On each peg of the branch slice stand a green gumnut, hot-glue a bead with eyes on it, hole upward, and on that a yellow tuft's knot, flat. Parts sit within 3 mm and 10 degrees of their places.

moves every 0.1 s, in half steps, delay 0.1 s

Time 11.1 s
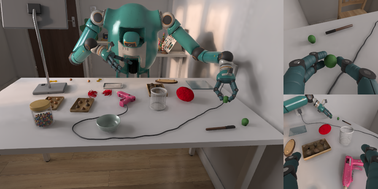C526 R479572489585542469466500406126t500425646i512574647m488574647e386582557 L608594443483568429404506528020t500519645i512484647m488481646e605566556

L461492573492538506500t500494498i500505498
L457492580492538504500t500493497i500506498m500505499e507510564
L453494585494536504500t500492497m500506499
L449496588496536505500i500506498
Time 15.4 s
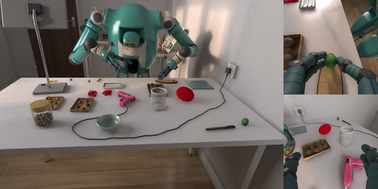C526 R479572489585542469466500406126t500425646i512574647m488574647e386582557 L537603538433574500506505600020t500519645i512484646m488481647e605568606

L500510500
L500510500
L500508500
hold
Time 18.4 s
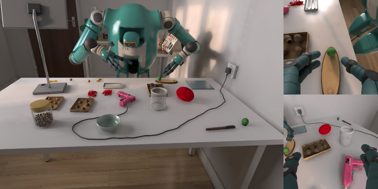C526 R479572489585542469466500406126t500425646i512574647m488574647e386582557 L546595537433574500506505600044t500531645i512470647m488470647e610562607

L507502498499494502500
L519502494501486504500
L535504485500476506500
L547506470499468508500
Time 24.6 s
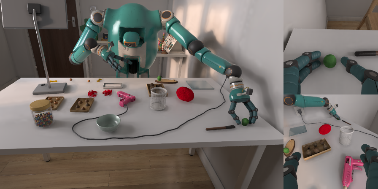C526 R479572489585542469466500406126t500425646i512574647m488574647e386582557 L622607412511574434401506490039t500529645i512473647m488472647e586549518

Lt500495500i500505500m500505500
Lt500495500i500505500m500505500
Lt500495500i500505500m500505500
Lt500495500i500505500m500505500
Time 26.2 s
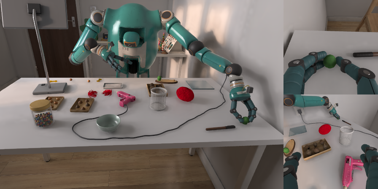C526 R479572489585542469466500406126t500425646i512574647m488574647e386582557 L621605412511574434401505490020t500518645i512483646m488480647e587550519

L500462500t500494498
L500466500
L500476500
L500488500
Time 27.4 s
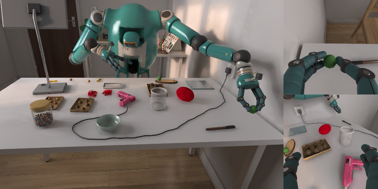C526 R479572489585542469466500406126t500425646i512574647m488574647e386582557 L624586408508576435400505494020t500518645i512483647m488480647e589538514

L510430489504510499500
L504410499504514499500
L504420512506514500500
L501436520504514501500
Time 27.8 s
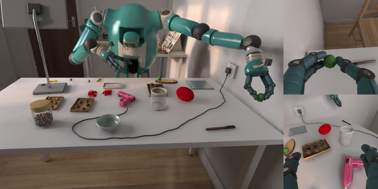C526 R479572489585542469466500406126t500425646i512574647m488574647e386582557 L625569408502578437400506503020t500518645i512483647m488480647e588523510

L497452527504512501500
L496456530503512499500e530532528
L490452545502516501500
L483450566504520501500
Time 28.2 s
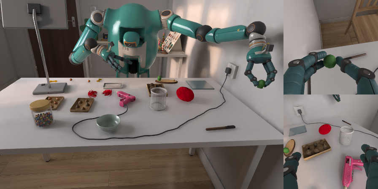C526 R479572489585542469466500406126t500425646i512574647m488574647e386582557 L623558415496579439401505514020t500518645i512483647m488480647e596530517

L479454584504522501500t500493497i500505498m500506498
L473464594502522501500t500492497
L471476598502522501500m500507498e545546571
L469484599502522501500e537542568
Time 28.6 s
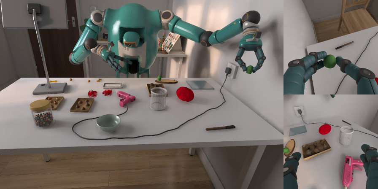C526 R479572489585542469466500406126t500425646i512574647m488574647e386582557 L618550435487580442405506529019t500518645i512483646m488480647e607540532

L467492599501522503500e532538571
L466498600501522503500e528536571
L466506600501522503500e521538571
L467512599501520503500e521534578
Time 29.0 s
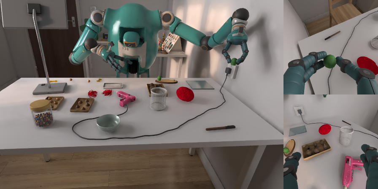C526 R479572489585542469466500406126t500425646i512574647m488574647e386582557 L610550457478581445410506544019t500518645i512483646m488480647e613548548

L467514599499520502500e526522588
L465518598499520502500e518524587
L465522598501520504500e515518590
L464526595501520504500e509518593
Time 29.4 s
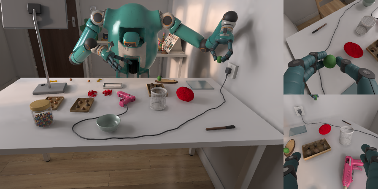C526 R479572489585542469466500406126t500425646i512574647m488574647e386582557 L602553478470580448418506557019t500518645i512483646m488480647e617553567

L464530594499520502500e497530586
L464534594499520504500e483540579
L463538591499518504500e479536584
L464542589499518504500e483518596
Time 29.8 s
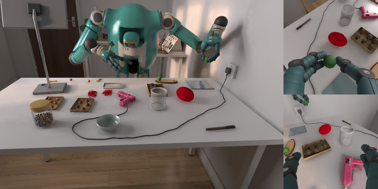C526 R479572489585542469466500406126t500425646i512574647m488574647e386582557 L595559496463579451426506566019t500518645i512483646m488480647e616559581

L465546587499520504500t500494498i500503499m500505499e476518596
L465548585499520504500t500495498e463528587
L465554581499518504500
L465560579499518504500
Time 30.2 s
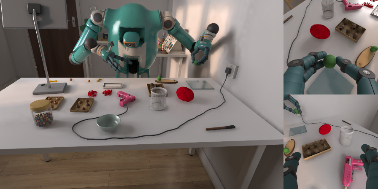C526 R479572489585542469466500406126t500425646i512574647m488574647e386582557 L587570515455578456435506576019t500518645i512483646m488480647e610564602

L466564577499518504500
L465566575499518504500
L465570568499518504500
L466574564499518504500
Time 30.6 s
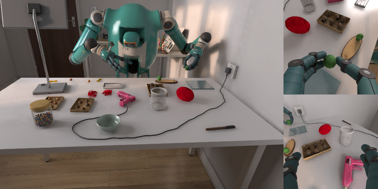C526 R479572489585542469466500406126t500425646i512574647m488574647e386582557 L579584532447576461446505584020t500518645i512483646m488480647e597570620

L472568554499514504500e441510547
L480552539499510502500e455506531
L488530521499506502500e476502515
hold
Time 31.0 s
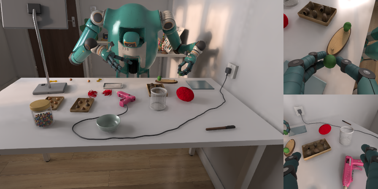C526 R479572489585542469466500406126t500425646i512574647m488574647e386582557 L574597542442574465454506589020t500518645i512483646m488480647e584572631

hold
L500500500
hold
L493502495
L483502490
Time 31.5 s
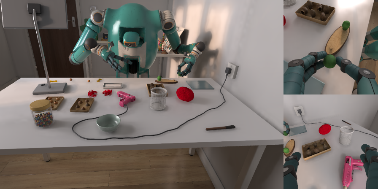C526 R479572489585542469466500406126t500425646i512574647m488574647e386582557 L573598543442574466454505589020t500518645i512483646m488480647e583572631

L468506482
L457512478
L459514479
L469514485
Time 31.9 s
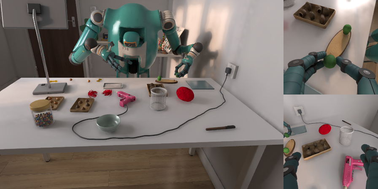C526 R479572489585542469466500406126t500425646i512574647m488574647e386582557 L566600539442574466454505589020t500518645i512483646m488480647e580575629

L483508490500502500500
hold
L500500500
hold
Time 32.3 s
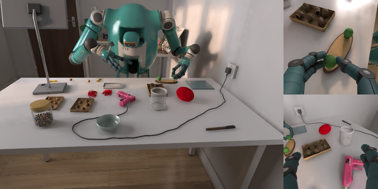C526 R479572489585542469466500406126t500425646i512574647m488574647e386582557 L563601537442574466455505589020t500518645i512483646m488480647e580576628

hold
L500504500
L500508500
L500510500
L500510500
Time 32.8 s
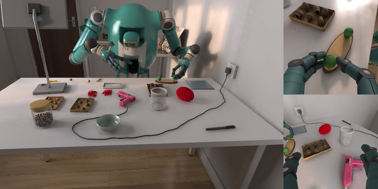C526 R479572489585542469466500406126t500425646i512574647m488574647e386582557 L563602537442574466455505589020t500518645i512483646m488480647e580576628

L500510500
L500508500
L500508500
L499510502e492504499
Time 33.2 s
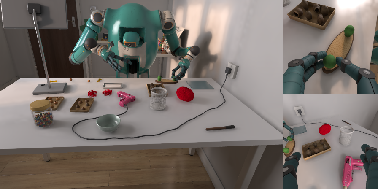C526 R479572489585542469466500406126t500425646i512574647m488574647e386582557 L563604537442574466455505589020t500518645i512483646m488480647e579577628

L499508502e492504499
Le496502499
hold
hold
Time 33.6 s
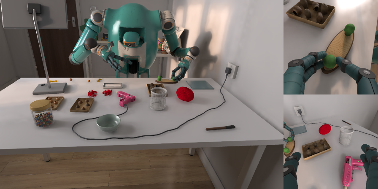C526 R479572489585542469466500406126t500425646i512574647m488574647e386582557 L563605537442574466455505589020t500518645i512483646m488480647e578577628

Lt500496499i500502500m500503499
Lt500499500i500501500m500501500
Lt500501500i500499500m500499500
L501500498t500502500i500498500m500497500
Lt500504500i500496500m500496500
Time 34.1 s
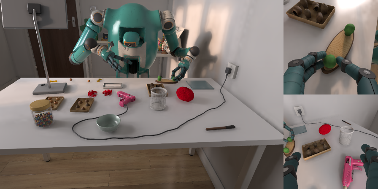C526 R479572489585542469466500406126t500425646i512574647m488574647e386582557 L563605537442574466455505589022t500520646i512482647m488480647e578577628

L500500500t500506500i500494500m500494500
Lt500510500i500489500m500492500
hold
hold
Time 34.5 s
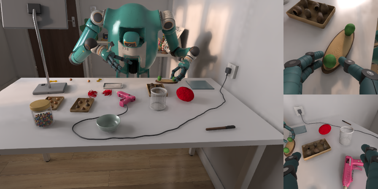C526 R479572489585542469466500406126t500425646i512574647m488574647e386582557 L563605537442574466455505589039t500528646i512473647m488472647e578577628

hold
Lt500501500
hold
L500496500
L500492500
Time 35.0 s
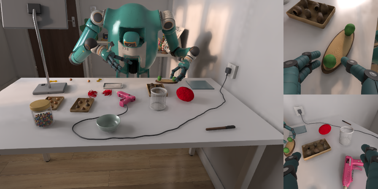C526 R479572489585542469466500406126t500425646i512574647m488574647e386582557 L563605537442574466455505589043t500531646i512470647m488470647e578577628

L504486501
L511476506
L520468509
L529466513
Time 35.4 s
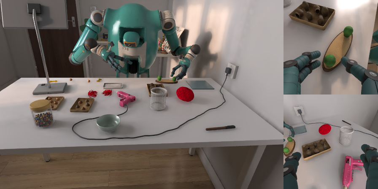C526 R479572489585542469466500406126t500425646i512574647m488574647e386582557 L565600538442574466455505589044t500531646i512470647m488470647e581575628

L531468515
L525476513
L518486509
L509494503
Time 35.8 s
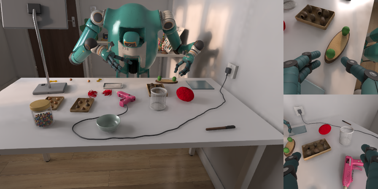C526 R479572489585542469466500406126t500425646i512574647m488574647e386582557 L570595541442574466455505589044t500531646i512470647m488470647e584572630

hold
L500500500
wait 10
R496498494502504505500t500506500i500494500m500494500 L496488482501498498500t500506500i500494500m500495500e509510480
R491496488503510510500t500512500i500488500m500488500 L490474458503496497500t500509500i500491500m500491500e526514456
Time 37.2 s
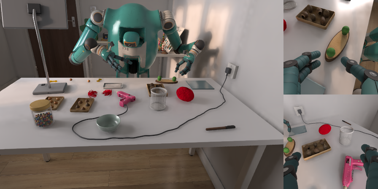C526 R479572489585543469465500406126t500425646i512574647m488574647e386582557 L571594541442574466455505589044t500531646i512470647m488470647e585572630

R481496483506516513500 L481460434505494493500e548514426
R471496481508520518500t500510499i500490499m500490499 L475452417505492491500e559512400
R459502490510520520500t500507500i500489500m500489500 L466452409505492491500e559510381
R449502499510520519500t500506500i500489500m500489500 L461454407505492493500t500501500e556500372
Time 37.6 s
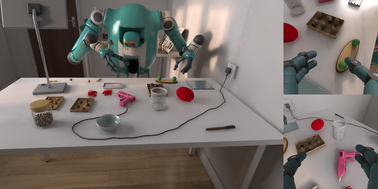C526 R474571485575554461454500411104t500439646i512560647m488560647e386580553 L566585525448578466451505587060t500539646i512462647m488462647e594575615

R440510508510520519500t500505500i500488500m500488500 L454458409505490493500e562476374
R431512514512520519500t500506500i500489499m500489499 L449460410505490491500e556466367
R427514519512520519500t500507500i500488494m500488494 L447464411507490492500e530470358
R425518524515518518500t500508500i500488489m500488489 L444468412507490492500e506478353
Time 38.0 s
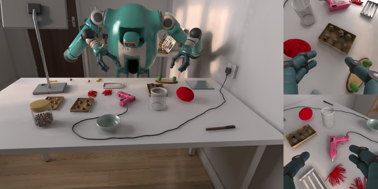C526 R460574487560567456441500419083t500445646i512546646m488546646e379576554 L556577506455583467446504584061t500540646i512462647m488461647e607571586

R424518528515518516500t500509499i500487485m500487485 L440468413505492491500e500462358
R423520530514516515500t500509496i500489489m500489489 L437472414505490491500e495450365
R425516531514516515500t500509492i500490494m500490494 L435474415507490492500e477452369
R425520533515516516500t500509489i500492498m500492498 L430478416507490492500e464448375
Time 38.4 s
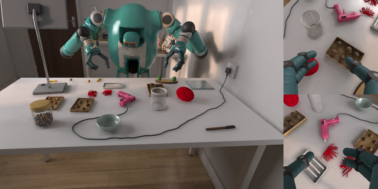C526 R442578493546578457431500427057t500456644i512530632m488530632e371571562 L543570487463587468439504580061t500540646i512462647m488461647e607563555

R425520533514514514500t500512487 L428480417507490492500e451452383
R426522535514514514500t500511491 L427482419507490492500e441452392
R427522538515514512500t500509495 L424486422508490490500e432452399
R427520538515512512500t500506499i500499500m500499500 L424486422508490490500
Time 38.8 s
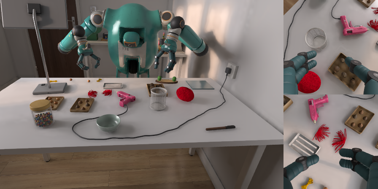C526 R424583502531587462423500437036t500471630i512524631m488524631e362564575 L526566466473592472433503574061t500540646i512462647m488461647e593549523

R429522538515512512500t500502501 L419494424510488491500e413454418
R429522538515512512500t500503500 L416498427510488491500e410448425
R430522541517512512500 L414500431510486491500
R430524543517514512500 L412508437512486490500
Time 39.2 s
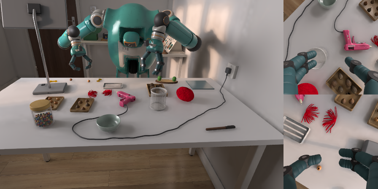C526 R408588511520593471417500444031t500474630i512523631m488523631e357559587 L508566450482596478426502568061t500540646i512462647m488461647e572539506

R431524543517514510500 L408518448515486488500
R433524544517512510500t500501500 L407532463515484488500
R436524547519512511500 L417546487517482489500
R438526550519512511500 L433558514517482489500
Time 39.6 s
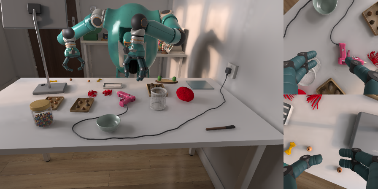C526 R395593520511597480413500451030t500475630i512523631m488523631e356555595 L491571442492599487420501560061t500540646i512462647m488461647e552533500

R445526553521512512500 L457568544516484491500
R453526553521512512500 L477568564513488494500
R467520544518510509500 L493556561510492497500e507552517
R480514533514506507500e494482511 L502536547505494498500e512542515
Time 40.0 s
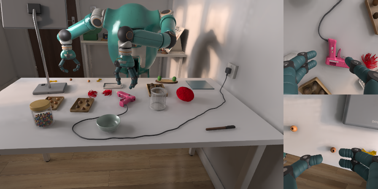C526 R383598532502600495409500459030t500476630i512523631m488523631e355550603 L484585452499600498414500551061t500540646i512462647m488461647e540537501

R490508517509504503500e493484502 L501518526
R498504506e496494499 L501508509503500499500
R502500501500500500500e498498499
hold
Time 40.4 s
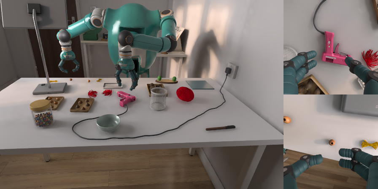C526 R381600535500600500408500462030t500476630i512523631m488523631e354548604 L484588457501600500413500549061t500540646i512462647m488461647e541542503

hold
hold
hold
L497512497
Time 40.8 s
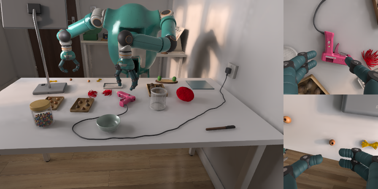C526 R381600535500600500408500461030t500476630i512523631m488523631e354547604 L484588457500600500413500549061t500540646i512462647m488461647e541542503

L494526494
L494542494
L494552494499502502500
L495558496
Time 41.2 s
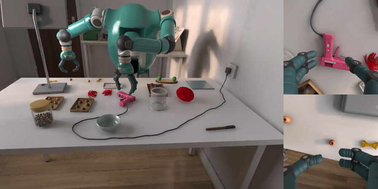C526 R381600535500600500408500461030t500476630i512523631m488523631e354547604 L483596456500600500413500550061t500540646i512462647m488461647e539545504

L496558499
L498548499
L501532498
L500518500
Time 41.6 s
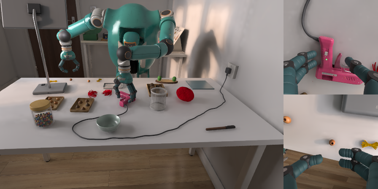C526 R381600535500600500408500461030t500476630i512523631m488523631e354547604 L482606455500600500413500550061t500540646i512462647m488461647e537548506

hold
hold
hold
L500502500
L500506500
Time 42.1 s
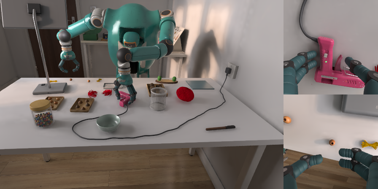C526 R381600535500600500408500461030t500476630i512523631m488523631e354547604 L482607455500600500413500550061t500540646i512462647m488461647e537548506

L500510500
L500510500
L500510500
L500510500
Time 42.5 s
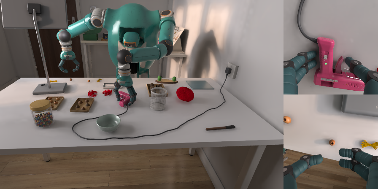C526 R381600535500600500408500461030t500476630i512523631m488523631e354547604 L482609455500600500413500550061t500540646i512462647m488461647e537549506

L500500500
Li500499500
hold
hold
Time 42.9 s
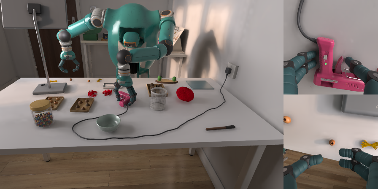C526 R381600535500600500408500461030t500476630i512523631m488523631e354547604 L482609455500600500413500550062t500540646i512461646m488461647e537549506

hold
hold
L500494500
L500488500
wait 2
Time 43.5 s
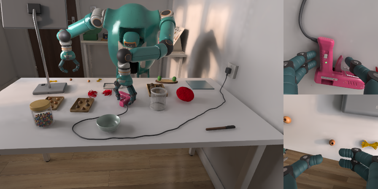C526 R381600535500600500408500461030t500476630i512523631m488523631e354547604 L482608455500600500413500550062t500540646i512461646m488461647e537548506

L500500500
hold
Lt500496500i500504500m500504500
Lt500495500i500505500m500505500
Lt500495500m500505500
Lt500495500i500505500m500505500
Lt500495500i500505500m500505500
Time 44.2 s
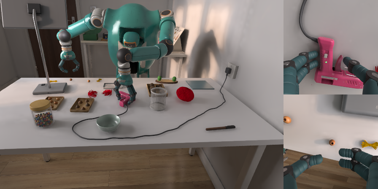C526 R381600535500600500408500461030t500476630i512523631m488523631e354547604 L482608455500600500413500550053t500535646i512465646m488465647e537548506

Lt500495500i500505500m500505500
Lt500495500i500505500m500505500
Lt500499500i500505500m500506500
Lt500499500i500501500m500501500
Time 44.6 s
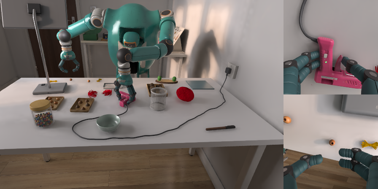C526 R381600535500600500408500461030t500476630i512523631m488523631e354547604 L482608455500600500413500550044t500531646i512469647m488470647e537548506

Lt500495499i500503499m500503499
Lt500491498i500504499m500505499
Lt500489497i500506498m500507498
Li500506499
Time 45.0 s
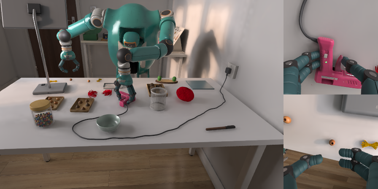C526 R381600535500600500408500461030t500476630i512523631m488523631e354547604 L482608455500600500413500550042t500530645i512470646m488471647e537548506

Li500507499m500508498
Lt500491498
L500494500
L500488500
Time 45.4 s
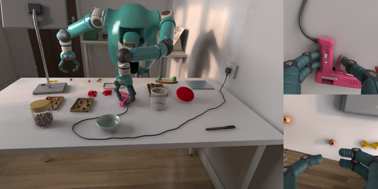C526 R381600535500600500408500461030t500476630i512523631m488523631e354547604 L482607455500600500413500550041t500529645i512471646m488471647e537548506

L500480500
L500472500
L500462500
L500456500
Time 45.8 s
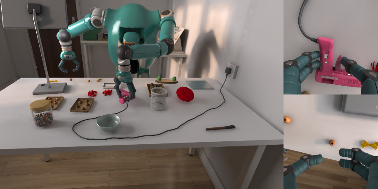C526 R381600535500600500408500461030t500476630i512523631m488523631e354547604 L482603455500600500413500550041t500529645i512471646m488471647e538547505

L500460500
L500470500
L500484500
hold
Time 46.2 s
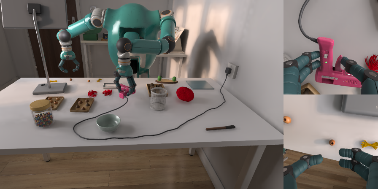C526 R381600535500600500408500461030t500476630i512523631m488523631e354547604 L482595455500600500413500550041t500529645i512471646m488471647e539543504

hold
R499506496 L498480493499500504500
R499514491 L493460485495498509500
R500522487 L487438476493498514500
